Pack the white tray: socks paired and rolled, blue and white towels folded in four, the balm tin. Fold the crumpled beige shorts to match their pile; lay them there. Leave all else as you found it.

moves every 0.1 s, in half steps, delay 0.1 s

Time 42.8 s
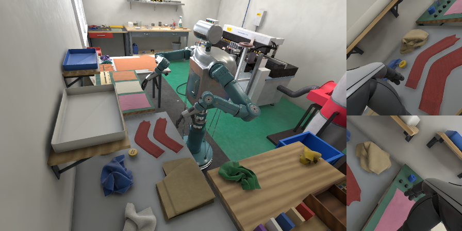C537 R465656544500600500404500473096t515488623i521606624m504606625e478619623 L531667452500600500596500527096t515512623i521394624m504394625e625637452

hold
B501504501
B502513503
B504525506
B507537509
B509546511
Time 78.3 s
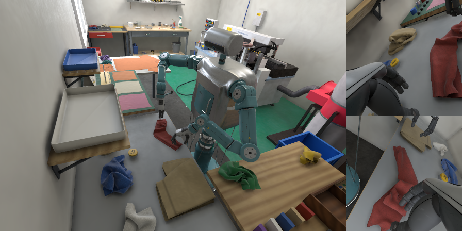C537 R490697516500599516500516401035t515522624i521572625m504572625e494613596 L523688431500600500600500498045t515483624i521423626m504423625e606656389

R502514535478500500500
R500518536478500500500e534496540
R499514527481500500500
R499506513
hold
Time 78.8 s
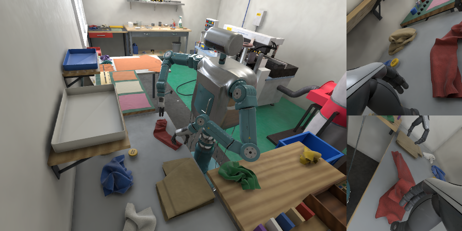C537 R490700523500600500500500400035t515522624i521572625m504572625e501612605 L523688431500600500600500498045t515483624i521423626m504423625e606655389

R500500500
hold
hold
hold
R496512491497500499500t500501500i500498500m500498500
R492522484t500502500m500499500
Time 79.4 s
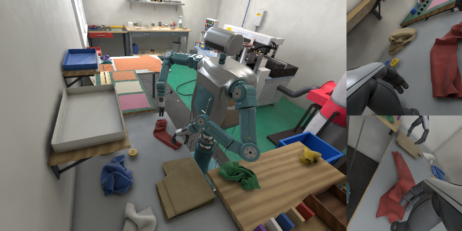C537 R490701523500600499500499400034t515522624i521571625m504572625e501613604 L523688431500600500600500498045t515483624i521423626m504423625e606655389

R491526482497500499500t501510498i499493499m500496499
R492524484t500501500i500499500m500499500
R497524488498500501500t500507499i500495499m500497499
R498522489496500501500t499496501i500503500m500501500
R497522492m500501501
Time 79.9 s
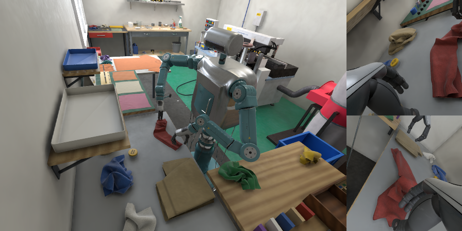C537 R488708518500600497500497400024t515528623i521566625m504569624e497616599 L523688431500600500600500498045t515483624i521423626m504423625e606655389

R498522494i500503501m500501501
R499522496
R501520497
hold
R500504500
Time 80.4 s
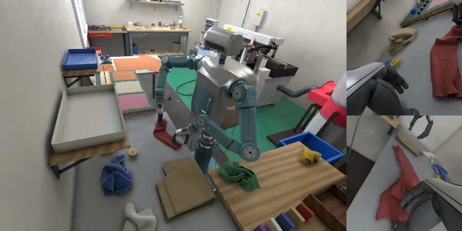C537 R488712517500600496500496400031t515524624i521569626m504570625e496619597 L523688431500600500600500498045t515483624i521423626m504423625e606655389

hold
hold
Rt501503500i500497500m500497500
Rt500505500i500495500m500495500
Ri500494500m500495500
Rt500504500i500494500m500495500
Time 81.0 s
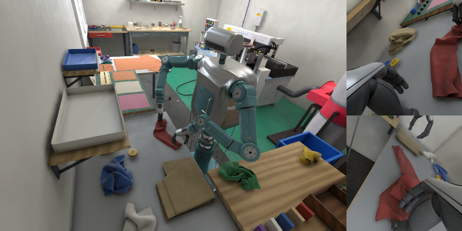C537 R488712517500600496500496400023t515527624i521565626m504565625e496619597 L523688431500600500600500498045t515483624i521423626m504423625e606655389

Rt500504500i500494500m500495500
Rt500504500i500494500m500495500
Rt500504500i500494500m500495500
Rt500504500i500493500m500495500
Rt500504500i500493499m500495500
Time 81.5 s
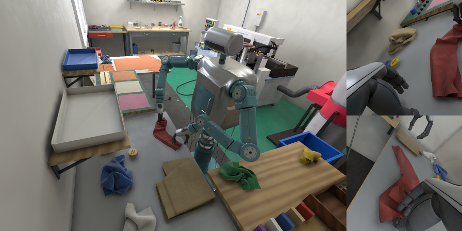C537 R488712517500600496500496400010t515532624i521557626m504558625e496619597 L523688431500600500600500498045t515483624i521423626m504423625e606655389

Rt500504500i500492499m500495500
Rt500505500i500493499m500495500
Rt500505500i500494499m500495500
Rt500505500m500495500
Rm500494500
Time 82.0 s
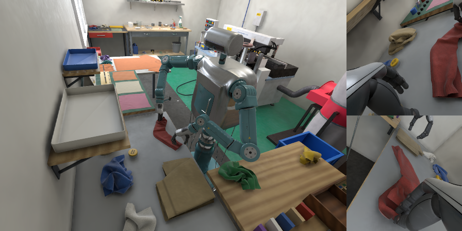C537 R488712517500600496500496400000t515535625i522549625m504551626e496619597 L523688431500600500600500498045t515483624i521423626m504423625e606655389

Rt501514496i498491497m501496498
Rt503526489i497483492m501492495
Rt504536483i497476488m501489493
Ri497477488
hold
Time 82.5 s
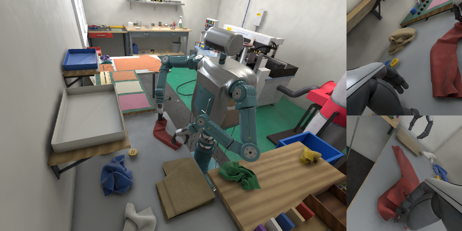C537 R488712517500600496500496400000t515537625i521548625m506549625e496619597 L523688431500600500600500498045t515483624i521423626m504423625e606655389

hold
Rt504534483
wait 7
R501500504
R501496509
R501494512
R501492512
R499490510504500499500
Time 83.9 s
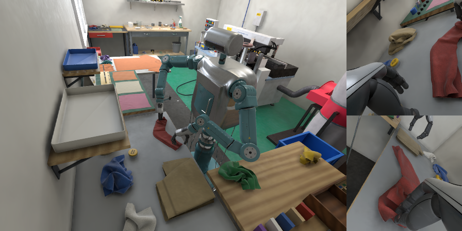C537 R488711519500600496500496400000t515537625i521548625m506549625e497618599 L523688431500600500600500498045t515483624i521423626m504423625e606655389

R501490512510500501500
R499492513510500501500
R498492516510500501500
R499492517510500501500
R499492517510500501500
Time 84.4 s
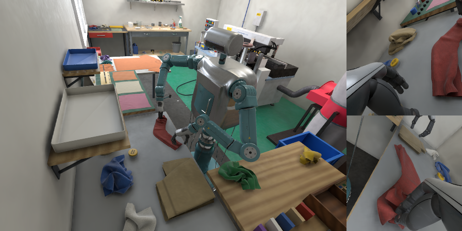C537 R488709523500600504500504400000t514537625i521548625m506549625e498616600 L523688431500600500600500498045t515483624i521423626m504423625e606655389

R501496512506500498500
hold
hold
hold
hold
hold
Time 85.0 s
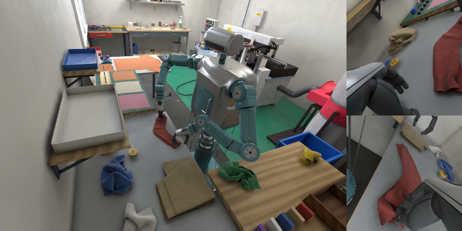C537 R488708525500600508500508400000t514537625i521548625m506549625e498615601 L523688431500600500600500498045t515483624i521423626m504423625e606655389

hold
R502492496507502500500
R500484493514502500500
R498480489517502501500
R498482487516502499500
R500484486516502499500e477488472
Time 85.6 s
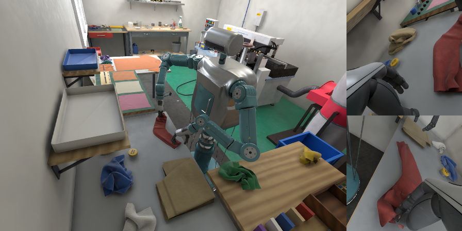C537 R488705523500598518499518402000t514537625i521548625m506549625e496614598 L523688431500600500600500498045t515483624i521423626m504423625e606655389

R500484486517500501500
R499484484520500501500
R498484479522500500500
R499486477523500499500
R500486474523500499500
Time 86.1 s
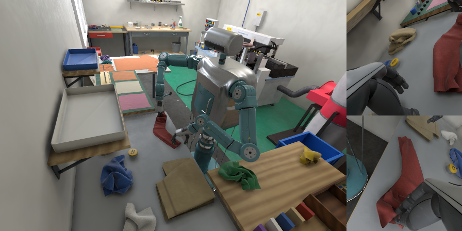C537 R488700519500593536498536407000t514537625i521548625m506549625e488612587 L523688431500600500600500498045t515483624i521423626m504423625e606656389

R498490472523500499500
R500494471523500499500
R500498471522500500500
R499502469522500500500
R499506469519500500500
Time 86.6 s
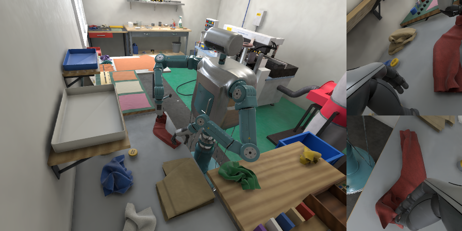C537 R487699512501584555498555416000t514537624i521548625m506549625e482611569 L523688431500600500600500498045t515483624i521423626m504423625e606656389

R501508468519500500500
R499510469519500500500
R498512472517500501500
R500512474514500500500
R500514478510500501500
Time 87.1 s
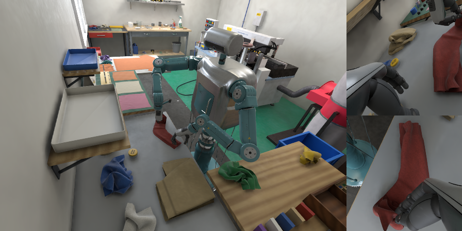C537 R487701505501573568498568427000t513538624i521548625m506550625e481614553 L523688431500600500600500498045t515483624i521423626m504423625e606656389

R500516478507500500500
R500520481509500499500
R500522481510500501500
R500522486508500502500
R501514490
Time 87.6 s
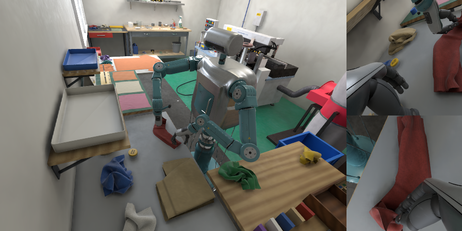C537 R487706500501568574498574432000t513538624i521547625m506550626e483619543 L523688431500600500600500498045t515483624i521423626m504423625e606656389

hold
R500500500500500500500
hold
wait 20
R498504494497500499500
R498508487494500499500e501500494
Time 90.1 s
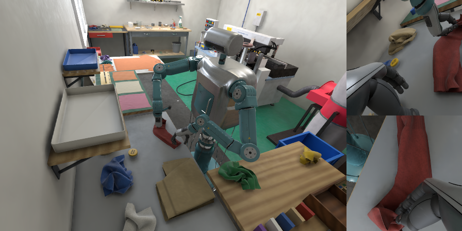C537 R487707500501567574498574433000t512538624i521547624m506550626e483619542 L523688431500600500600500498045t515483624i521423626m504423625e606656389

R499510484493500500500
R500508486493500500500
R501504490
hold
R500500500
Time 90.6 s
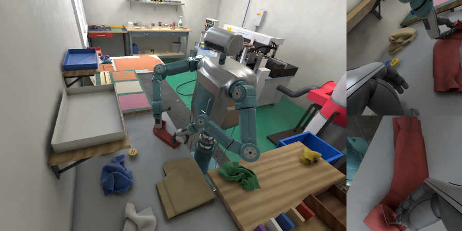C537 R487709496502571571498571429000t512538624i521546624m506550626e483620541 L523688431500600500600500498045t515483624i521423626m504423625e606656389

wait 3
Rt506529487i497483491m499491495
R500498500498500501500t505513495i499498498m499502498
R500496500496500501500t503493500i500516501m498511499
R500496500t503486501i500521501m499516500
R500496500497500499500t504483501i500521500m499516500
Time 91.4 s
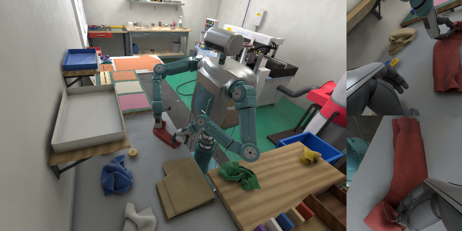C537 R487708496502572569498569428011t514534624i521559625m504560625e483619542 L523688431500600500600500498045t515483624i521423626m504423625e606656389

R501492497496500501500t501490500i500512500
R500486493491500501500t500497500i500504500m500504500
R499480488488500501500i500500501
R498478489486500500500i500499500
R499478491486500500500
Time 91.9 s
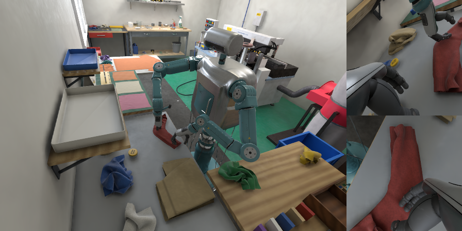C537 R487704494501578563498563422031t515524625i521570626m504570625e482617546 L523688431500600500600500498045t515483624i521423626m504423625e606656389

R500476493486500500500
R499476496486500500500
R501478497483500499500
R500478500483500499500
R499480510478500500500
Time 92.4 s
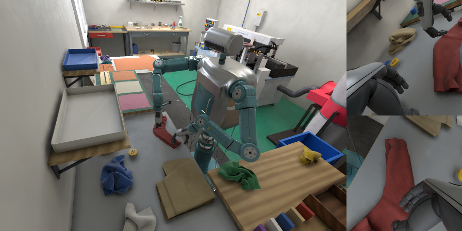C537 R487698493501586550498550414030t515524625i521569625m504570625e481614554 L523688431500600500600500498045t515483624i521423626m504423625e606656389

R500482519472500502500e503488570
R501484531469500501500
R501486538468500499500
R502490542468500499500
R500492540469500501500
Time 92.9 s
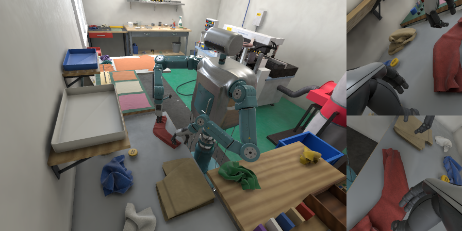C537 R487695500501597525498525403030t515524625i521569625m504569625e485613577 L523688431500600500600500498045t515483624i521423626m504423625e606656389

R502496535472500502500
R501502531476500499500
R500504529477500501500
R502508528477500501500
R502512528478500500500
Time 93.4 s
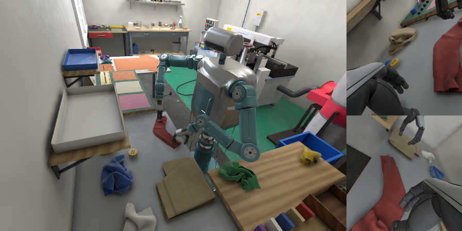C537 R487695507499600501498501400030t515524625i521569625m504569625e493614594 L523688431500600500600500498045t515483624i521423626m504423625e606656389

R502514525480500499500
R500508514486500500500
hold
hold
hold
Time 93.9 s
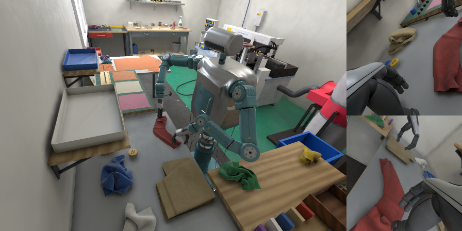C537 R488697510500600491498491400030t515524625i521569625m504569625e497615599 L523688431500600500600500498045t515483624i521423626m504423625e606656389

R500506526502498499500t500502499
R503512551503496501500t501507499i500497500m500499500
R503514558503498501500t500502500i499500500m500501500
R504514553504498499500t500506499i500497499m500498500
R502516547504496499500t500497500i500500501m500499500
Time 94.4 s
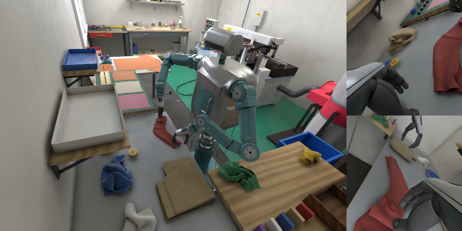C537 R488699520500600493500493400026t515528624i521568625m504569625e500613604 L523688431500600500600500498045t515483624i521423626m504423625e606656389

R502520539504496499500
R501520531504496499500t500496501i500500501
R500520522504496499500
R501522512i500500499
R502524506e493504493
